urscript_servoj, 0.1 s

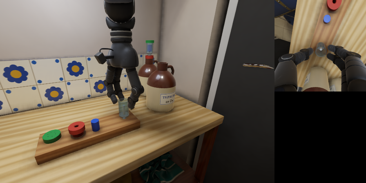R joints 151 2 -103 106 -57 55 135, 471 223 101, 0 0 -100, 37 93 0, 44, tips 0 -34 177, 15 33 178, -15 33 178. Torso joints 243. Base. Head 23 21. Camera 139 35 278, 86 36 -36, 39 -92 0
servoj([2.6429, 0.0395, -1.7891, 1.8470, -1.0008, 0.9646, 2.3637])
rq_move(181)
set_thumb([0.000, -0.034, 0.177])
set_index([0.015, 0.033, 0.178])
set_middle([-0.015, 0.033, 0.178])
set_torso([0.243])
set_base([0.000, 0.000, 0.0000])
set_head([0.3990, 0.3702])

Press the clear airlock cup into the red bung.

servoj([2.6205, 0.0401, -1.7859, 1.8686, -0.9913, 0.9336, 2.3834])
rq_move(196)
set_thumb([0.000, -0.028, 0.177])
set_index([0.015, 0.028, 0.178])
set_middle([-0.015, 0.028, 0.178])
set_base([0.000, 0.000, -0.0005])
set_head([0.3978, 0.3719])
